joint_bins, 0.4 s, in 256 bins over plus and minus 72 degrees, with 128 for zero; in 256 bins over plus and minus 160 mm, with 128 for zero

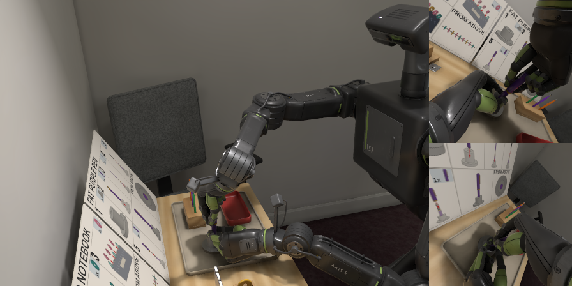R joints 96 -7 -99 55 -108 109 -52, 565 -9 91, 1 1 -100, 33 -94 0, 0, tips 19 42 123, 22 49 124, 6 60 126, -10 43 56, -22 42 51. L joints 18 12 -28 105 18 -36 82, 554 -8 53, 34 -90 -26, -94 -35 -2, 0, tips 18 -40 123, 16 -61 125, 7 -45 63, -10 -43 56, -22 -42 51. Torso joints 299. Base. Camera 721 919 723, -17 -90 -41, -97 22 -7

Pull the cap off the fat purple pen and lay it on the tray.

128 128 128 127 128 128 128 0 129 128 127 127 125 127 128 130 129 128 128 128 128 128 128 128 128 128 128 128 128 128 0 127 128 128 128 128 128 128 128 128 128 128 128 128 128 128 128 128 128 128
